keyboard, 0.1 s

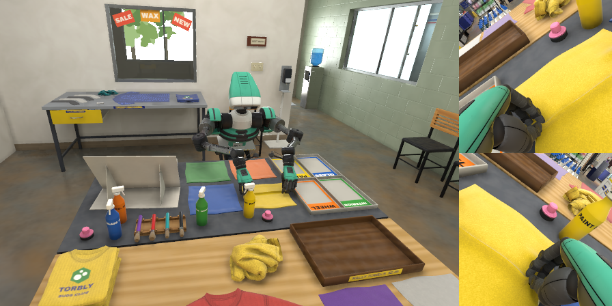R 134 788 1234, 13 99 -1, 28 -4 -96, 0, tips 16 49 121, 23 58 126, 4 57 125, -12 50 119, -28 53 109. L 331 789 1271, -12 99 -5, -12 3 99, 0, tips 15 -49 120, 22 -59 126, 3 -58 124, -12 -50 119, -28 -54 109. Base. Camera 806, 2 41 91, 100 -4 0

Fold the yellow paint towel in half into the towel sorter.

R> r3 L> r4
